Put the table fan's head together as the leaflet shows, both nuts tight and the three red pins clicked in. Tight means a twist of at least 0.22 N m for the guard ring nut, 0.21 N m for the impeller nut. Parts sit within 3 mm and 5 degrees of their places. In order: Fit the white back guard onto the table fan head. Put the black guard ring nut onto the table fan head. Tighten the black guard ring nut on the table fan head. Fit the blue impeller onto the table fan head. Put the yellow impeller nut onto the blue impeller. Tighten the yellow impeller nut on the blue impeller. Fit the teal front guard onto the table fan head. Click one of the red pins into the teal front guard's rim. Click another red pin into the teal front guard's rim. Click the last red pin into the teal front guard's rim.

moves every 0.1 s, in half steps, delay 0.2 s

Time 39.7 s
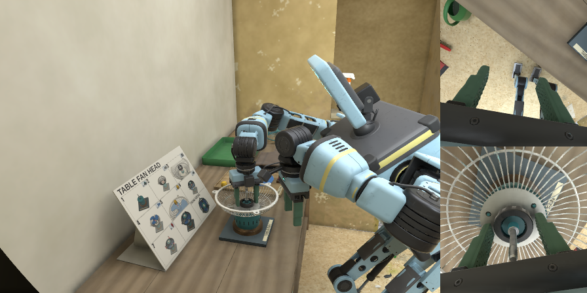C520 R516647500500600500590500543059e547587571 L543621436500600500488500599066e592591381

R500500500501386498500e496516500
R500500500500386500500
R501500498500386500500e496514503
R500500500502386501500
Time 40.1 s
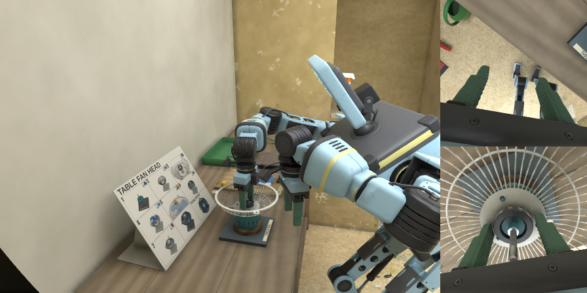C520 R516647500500600500526500597059e546590571 L543621436500600500488500599066e592591381

R500500500502386501500e497512501
R500502500501386498500
R500500500501386498500e498508499
R500500500500386500500
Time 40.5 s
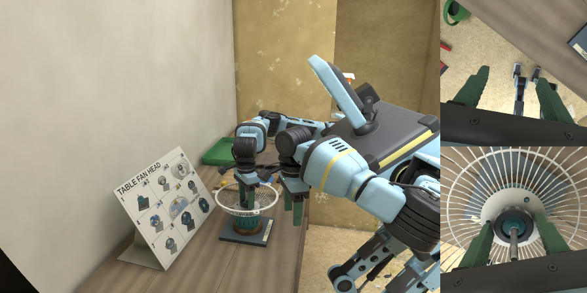C520 R516647500500600500443500582059e545594572 L543621436500600500488500599066e592591381

R500500500500386500500
R500502500500386500500e497508496
R498500499500386500500
R500498500502386501500
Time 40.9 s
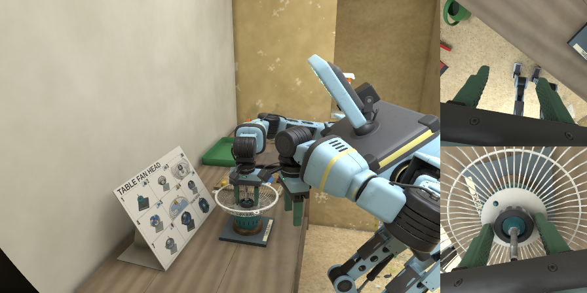C520 R516647500500600500400500509059e545596572 L543621436500600500488500599066e592591381

R500500500500386500500e498508499
R500500500500386500500
R500500500500386500500e499506502
R500500500500386500500
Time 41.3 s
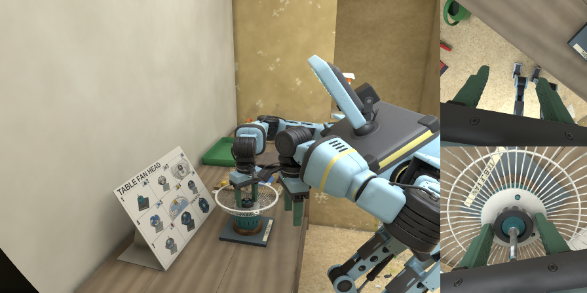C520 R516647500500600500428500430059e544598572 L543621436500600500488500599066e592591381

R500500500500390500500
R500502500502426501500e498504499
R500500500500470500500
R500498500500494500500
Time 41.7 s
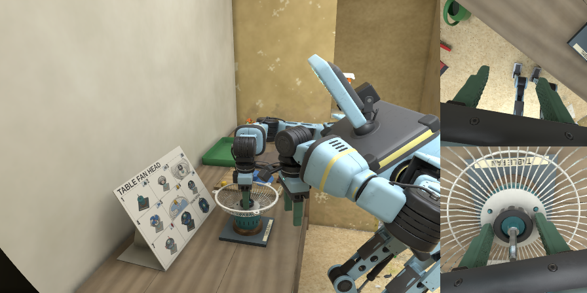C520 R516647500500600500502500400059e544599571 L543621436500600500488500599066e592590381

R500500500
R500500500500500500460
R500500500500500500460
R500500500500502500460
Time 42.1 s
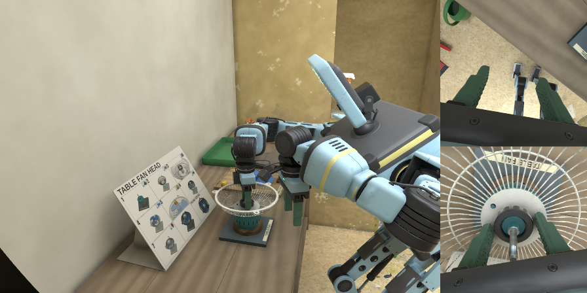C520 R516647500500600500509500400058e544599571 L543621436500600500488500599066e592590381

R500500500500500500490
R500500500500504500490
R500500500500540500490
R500500500500584500500e502492501 Le500502500
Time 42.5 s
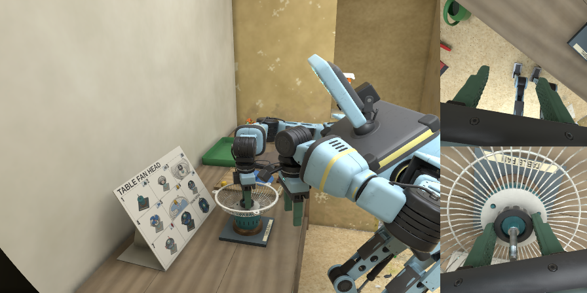C520 R516647500500600500508500400050e544599571 L543621436500600500488500599066e592590381

R500500500500608500500
R500500500500614500500e502492501
R500500500499614502500
R500500500499614502500e503488504
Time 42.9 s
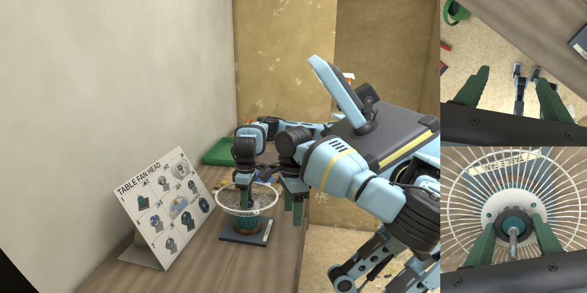C520 R516647500500600500447500415050e544598571 L543621436500600500488500599066e592591381

R500500500499614502500
R500500500499614502500
R500500500499614502500e502490501
R500500500499614502500
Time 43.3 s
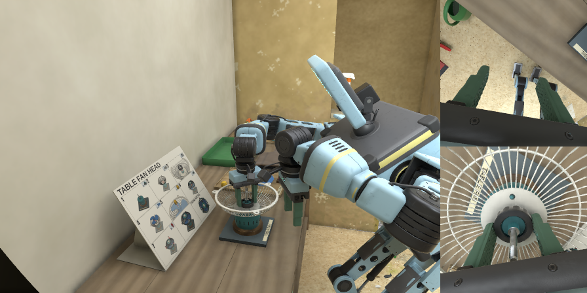C520 R516647500500600500401500485050e545596571 L543621436500600500488500599066e592591381

R498500499499614502500e504486502
R498500499499616502500
R498500499499616502500e504486502
R498500499499614502500
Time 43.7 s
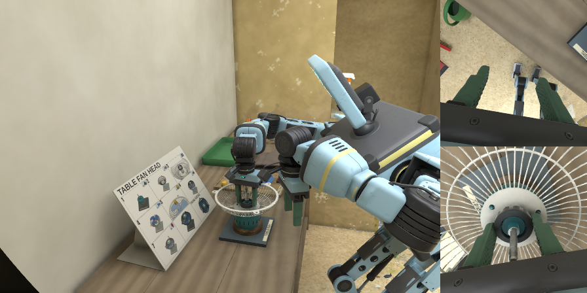C520 R516647500501600500425501566050e545594571 L543621436500600500488500599066e592591381

R498500499501614503500e504486500
R498500499501614503500
R500500500501614503500e504482495
R500500500500614500500
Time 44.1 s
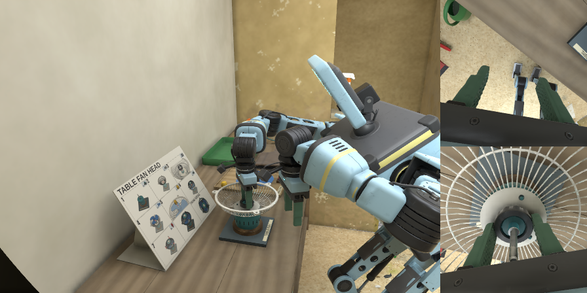C520 R516647500500600500502500600050e546591571 L543621436500600500488500599066e592591381

R500500500500614500500e505482498
R500500500500614500500
R500500500500614500500e507478494
R500500500500612500500
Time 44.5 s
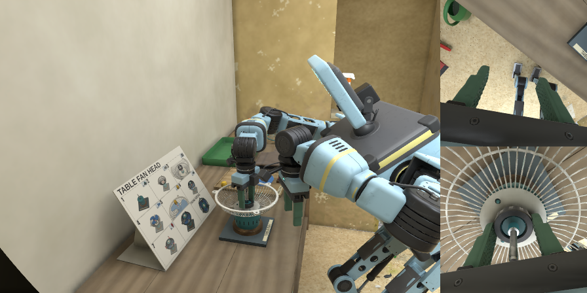C520 R516647500500600500578500563050e547587571 L543621436500600500488500599066e592590381

R500500500502576501500
R500500500500530500500
hold
hold
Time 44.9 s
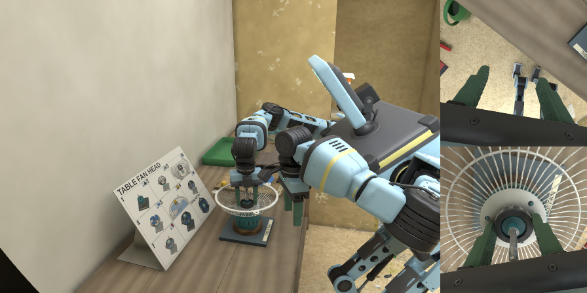C520 R516647500500600500600500502050e548585570 L543621436500600500488500599066e592591381

R500500500500500500514
R500500500500500500509
hold
hold
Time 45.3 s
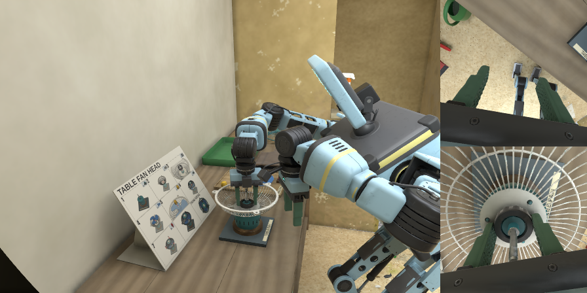C520 R516647500500600500600500501063e548585570 L543621436500600500488500599066e592591381

R500500500500482500500
R500500500500436500500
R500500500500400500500e496514505
R499502502500388500500
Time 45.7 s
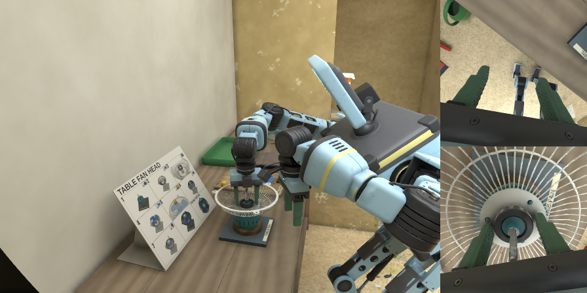C520 R516647500500600500599500513059e547586570 L543621436500600500488500599066e592591381

R500500500500386500500e495514502
R500500500500384500500
R500500500502384501500
R500502500503386499500e496516498
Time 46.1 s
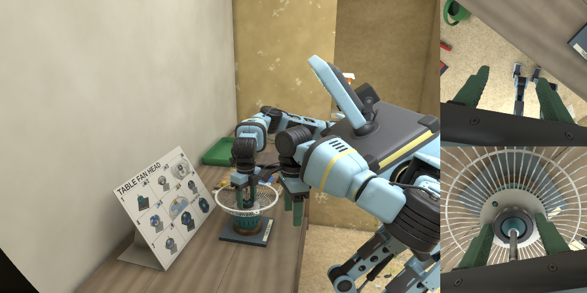C520 R516647500500600499555501583059e546589571 L543621436500600500488500599066e592590381

R501500498501386498500
R500500500500384500500e498508504
R499500502500384500500
R500498500500386500500
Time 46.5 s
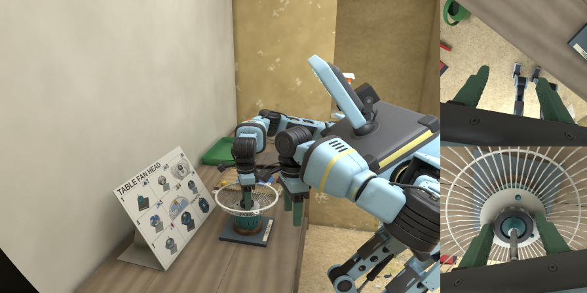C520 R516648500500600500472500596059e545593572 L543621436500600500488500599066e592591381

R500500500501386498500e498510499
R500500500500384500500
R500500500502384501500
R500500500502386501500e499504497
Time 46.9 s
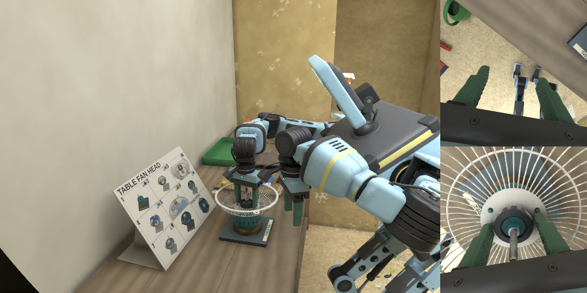C520 R516647500500600500408501540059e545595572 L543621436500600500488500599066e592591381

R501500498500386500500
R500500500500386500500
R500502500501386498500e498512499
R500500500500384500500
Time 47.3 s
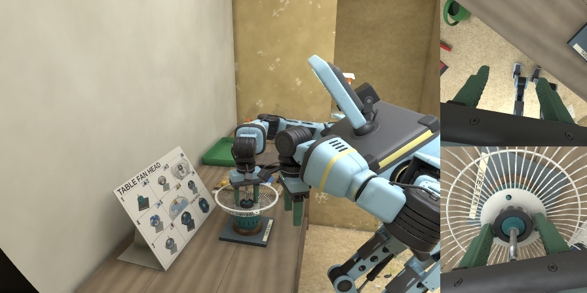C520 R516647500500600500411500455059e544597572 L543621436500600500488500599066e592591381

R500500500500384500500e500502500
R500500500502384501500
R500498500500404500500
R500500500500448500500
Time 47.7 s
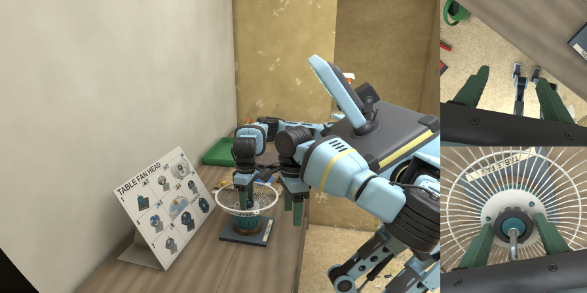C520 R516648500500600500478500403059e544599571 L543621436500600500488500599066e592591381

hold
hold
R500500500500500500460
R500500500500500500460
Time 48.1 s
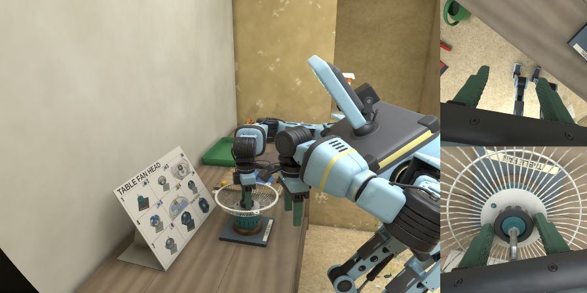C520 R516647500500600500512500401059e544600571 L543621436500600500488500599066e592591381

R500500500500502500460
R500500500500502500490
R500500500500504500490
R500500500500538500490
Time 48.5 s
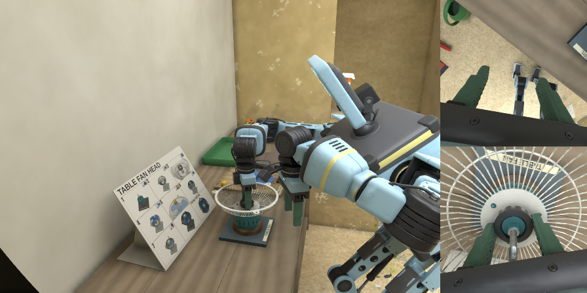C520 R516647500500600500511500401050e544600571 L543621436500600500488500599066e592591381

R500500500500584500500e503488499
R500500500500610500500
R500500500500614500500
R500500500499614502500e502490501
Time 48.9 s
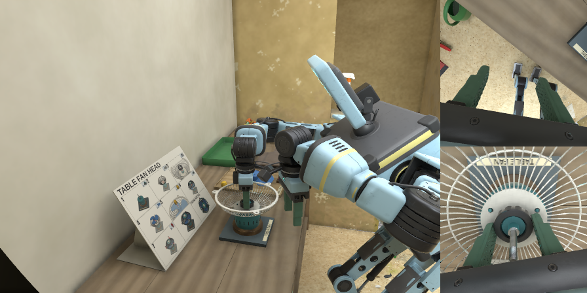C520 R516647500500600500469500405050e544598571 L543621436500600500488500599066e592591381

R500500500499616502500
R500500500499616502500
R500500500499614502500e502490501
R500500500499614502500
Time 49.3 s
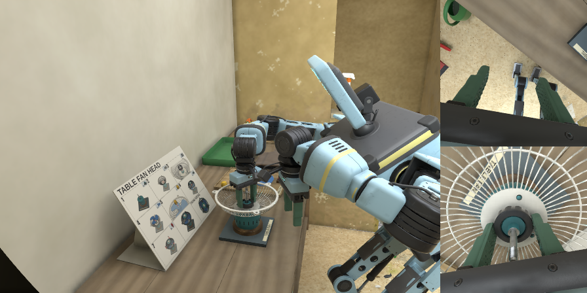C520 R516648500500600501407501463050e544597571 L543621436500600500488500599066e592591381

R498500499499616502500e502490501
R498500499499616502500
R498500499499614502500e504484502
R498500499501614503500
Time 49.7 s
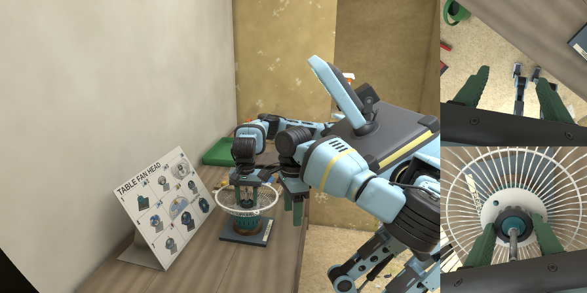C520 R516648500501600500412501547050e545595571 L543621436500600500488500599066e592590381

R498500499501616503500
R498500499501616503500e504486500
R498500499501614503500
R498500499501614503500e505482498
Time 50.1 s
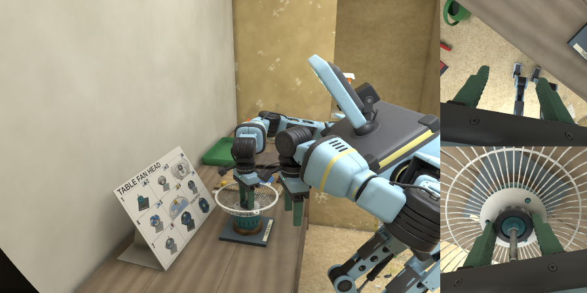C520 R516648500501600500480501598050e545592571 L543621436500600500488500599066e592591381

R500500500500616500500
R500500500500616500500e505482498
R500500500500616500500
R500500500500614500500e505482494
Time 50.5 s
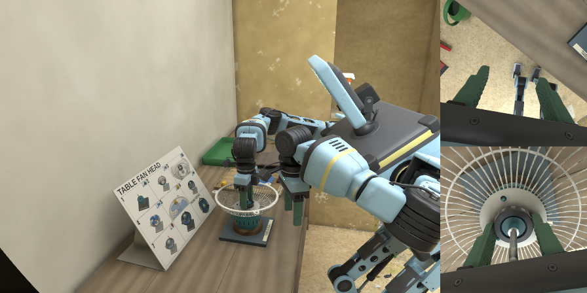C520 R516648500500600500562500579050e546588571 L543621436500600500488500599066e592591381

R500500500500612500500
R500500500502576501500
R500500500502530501500
hold
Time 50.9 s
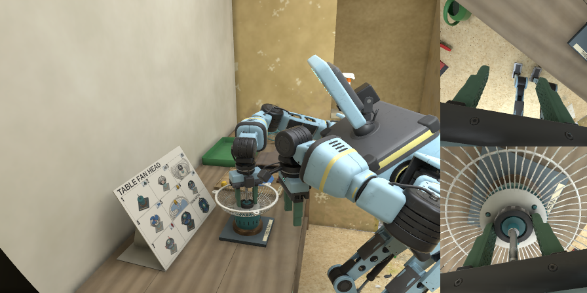C520 R516648500500600500600500508050e547586570 L543621436500600500488500599066e592591381

hold
R500500500500500500515
R500500500500500500509
hold
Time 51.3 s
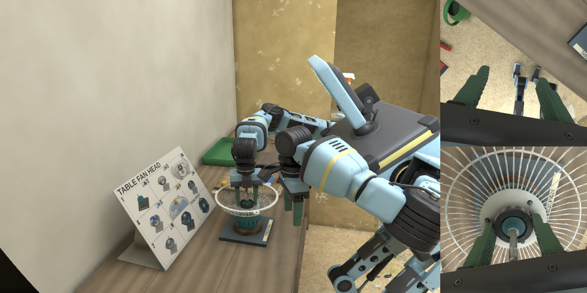C520 R516648500500600500600500502050e547585570 L543621436500600500488500599066e592591381

hold
R500500500500482500500
R500500500500436500500e498506504
R499500502500398500500
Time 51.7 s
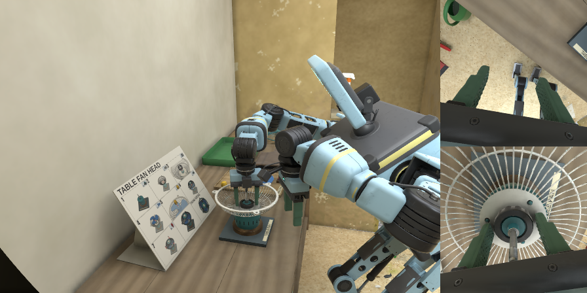C520 R516648500500600500600500503059e547586570 L543621436500600500488500599066e592591381

R499500502500386500500e496512505
R500500500500384500500
R501500498500384500500
R500500500501384498500e496516500
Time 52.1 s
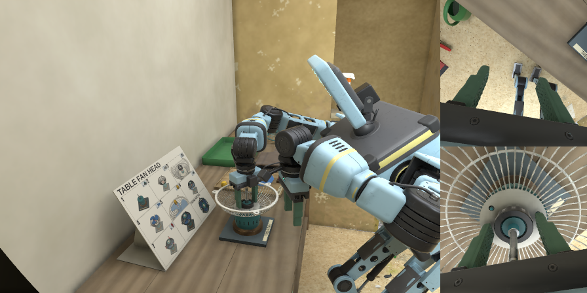C520 R516648500500600500571500570059e546589571 L543621436500600500488500599066e592591381

R500500500501384498500
R500500500500384500500e496514500
R500500500500384500500
R500500500500384500500e497510501
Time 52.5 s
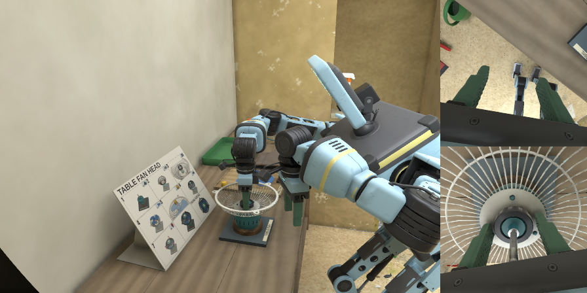C520 R516648500500600500491500600059e545592572 L543621436500600500488500599066e592591381

R500500500500384500500
R500500500500382500500e497512501
R500502500502384501500
R500500500502384501500e499504497
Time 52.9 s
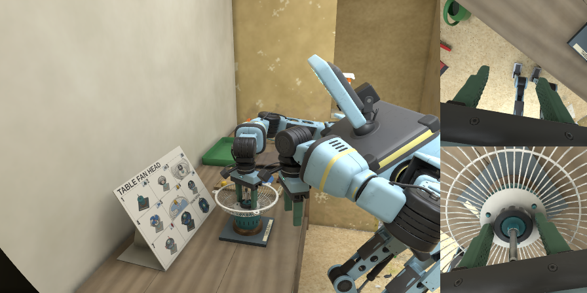C520 R516648500500600499417501556059e545595572 L543621436500600500488500599066e592591381

R501500498501384498500
R500500500501384498500
R500500500500384500500e498508499
R498498499500384500500
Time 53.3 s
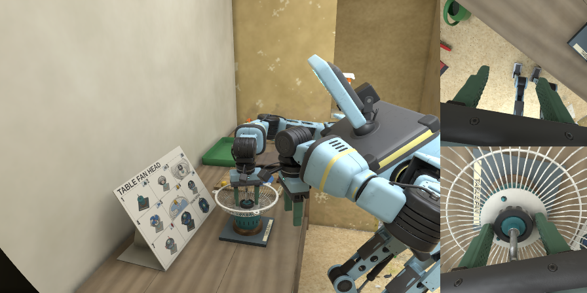C520 R516648500501600500404501472059e544597571 L543621436500600500488500599066e592591381

R500500500500384500500
R500502500500382500500e499508502
R499500502500384500500
R500498500500402500500
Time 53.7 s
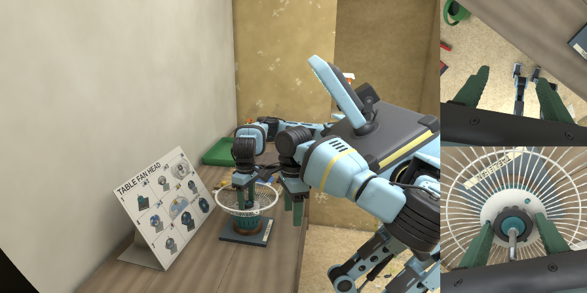C520 R516648500501600500461500408059e544599571 L543621436500600500488500599066e592591381

R500500500500446500500e499500502
hold
R500500500
hold
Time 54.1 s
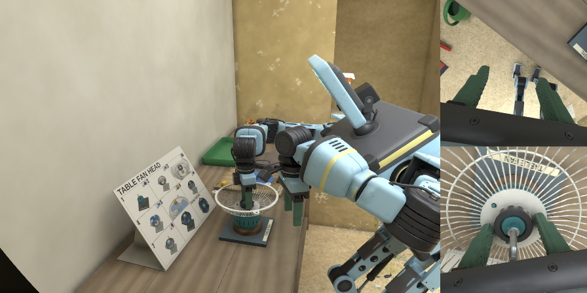C520 R516648500500600500517500402059e544600572 L543621436500600500488500599066e592591381

R500500500500502500460
R500500500500500500460
R500500500500500500460
R500500500500500500490
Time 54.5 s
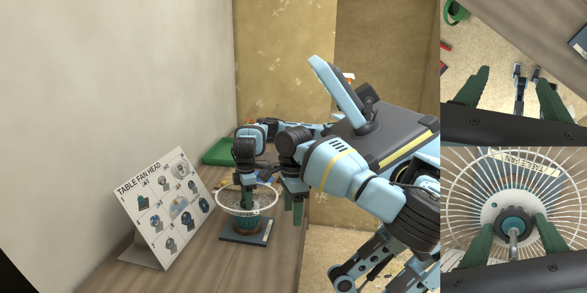C520 R516648500500600500517500401050e544600572 L543621436500600500488500599066e592591381

R500500500500518500490
R500500500500560500490
R500500500500592500500e504490502
R500500500500604500500
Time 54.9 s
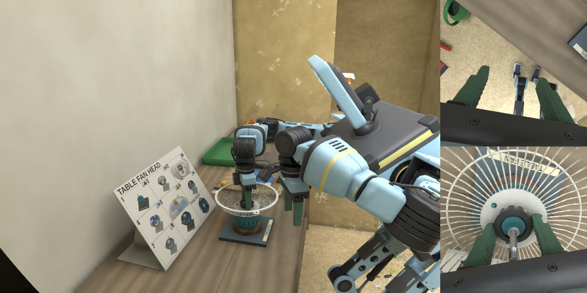C520 R516648500500600500505500400050e544600572 L543621436500600500488500599066e592591381

R500500500499608502500
R500500500499608502500
R500500500500608500500e503490499 Le500500500
R501500498499608502500
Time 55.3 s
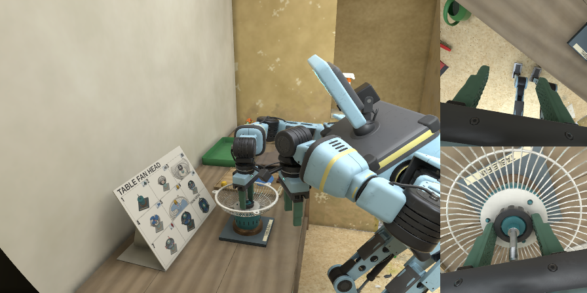C520 R516648500500600500433500426050e544598572 L543621436500600500488500599066e592591381

R501500498499608502500
R500500500499608502500e503488504
R500500500499608502500
R498500499499608502500
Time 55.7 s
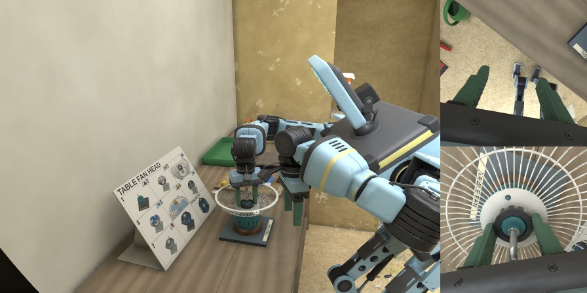C520 R516648500500600500400500499050e545596572 L543621436500600500488500599066e592591381

R498500499499608502500e503486499
R498500499499608502500
R498500499500608500500
R498500499500608500500e503486495
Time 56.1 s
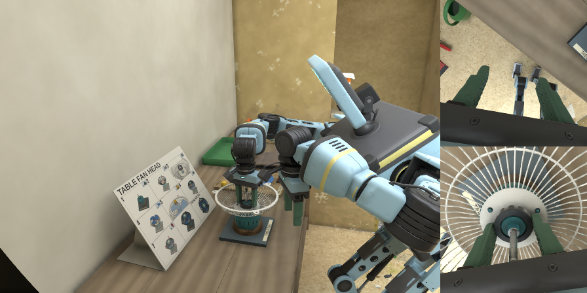C520 R516648500500600500431500572050e545594572 L543621436500600500488500599066e592590381

R498500499499608502500
R498500499501608503500
R498500499500594500500e504486497
R498500499500558500500
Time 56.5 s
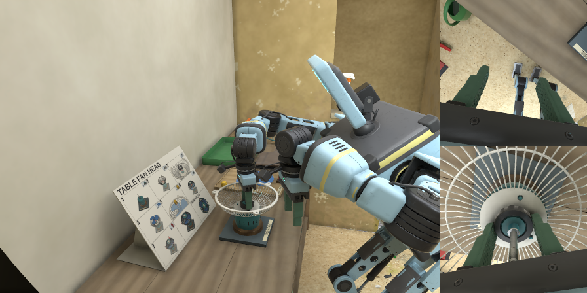C520 R516648500500600500506500600050e546592571 L543621436500600500488500599066e592591381

R498500499500528500500
R498500499502516501500
R498500499502516501500
R498500499500516500500
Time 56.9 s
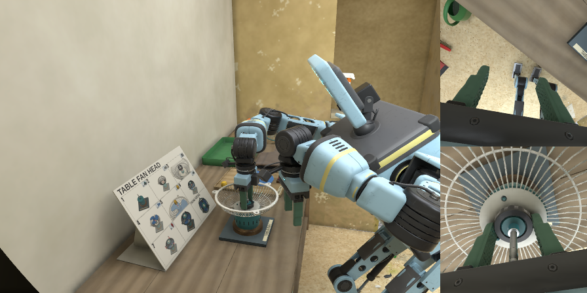C520 R516648500500600500544500590050e546590571 L543621436500600500488500599066e592590381

R500500500500514500500
R500500500500514500500
R498500499500516500500
R498500499500516500500
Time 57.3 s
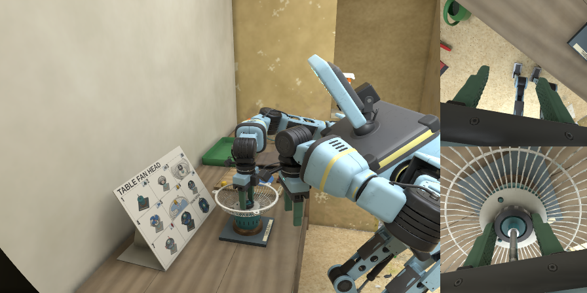C520 R516648500500600500554500584050e546590571 L543621436500600500488500599066e592590381

R498500499500516500500
R500500500500498500500
hold
hold
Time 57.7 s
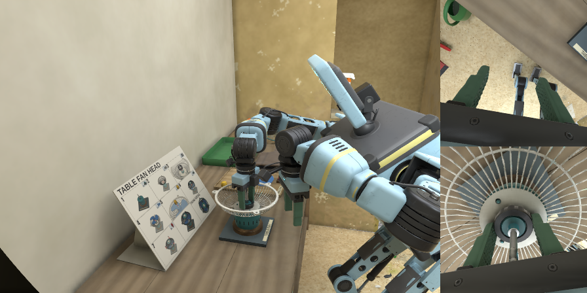C520 R516648500500600500562500579050e546590571 L543621436500600500488500599066e592590381

hold
hold
R500500500500500500514
R500500500500500500510
hold
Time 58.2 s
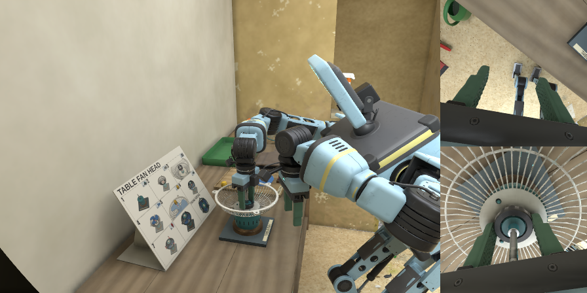C520 R516648500500600500559500580052e546590571 L543621436500600500488500599066e592590381

hold
hold
hold
R500470500
R500438500
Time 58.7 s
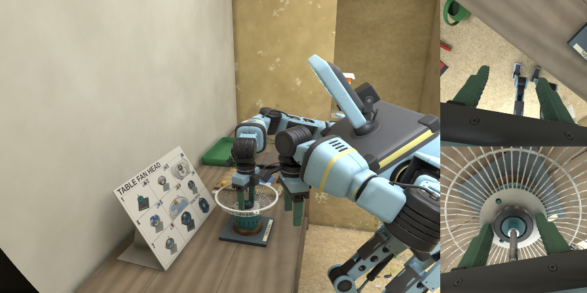C520 R516648500500600500559500580060e546590571 L543621436500600500488500599066e592590381

R501416503500496500500
R503412508500494500500e516454499
R503428526500492500500
R507454547500490500500
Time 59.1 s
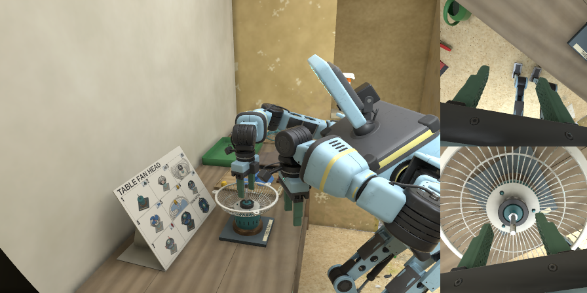C520 R516631501500600499558500582060e549582571 L543621436500600500488500599066e592590381

R512482574500488500500
R513502596502488501500
R514516603501488498500e514510602
R515524604501488498500e521514602
